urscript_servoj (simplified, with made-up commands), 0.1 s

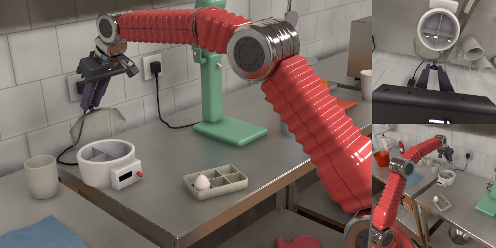R joints -13 35 58 -1 53 3, 817 186 208, 54 12 -83, -19 98 1, 26. Camera -336 687 619, 76 -54 -37, -60 -80 -5
servoj([-0.2329, 0.6154, 1.0172, -0.0142, 0.9202, 0.0460])
rq_move(203)

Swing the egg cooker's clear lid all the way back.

servoj([-0.2319, 0.6741, 0.9156, -0.0198, 0.9193, 0.0556])
rq_move(208)
